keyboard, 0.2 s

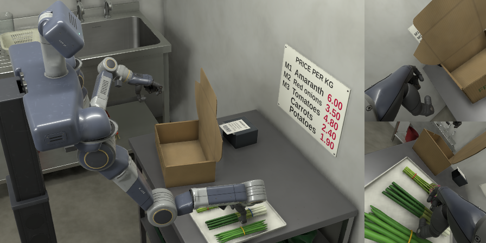R 193 1227 1256, 10 99 4, -36 0 93, 29, tips 16 17 107, 16 78 108, 6 44 74, -10 40 66, -21 39 60. L -133 1057 1792, 34 94 5, -93 34 -13, 26, tips 17 -18 106, 16 -75 107, 6 -44 74, -10 -40 66, -21 -39 60. Base. Camera 1247, 0 55 84, 100 0 0

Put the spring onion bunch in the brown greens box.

R> a2 f9 w2 L> x1
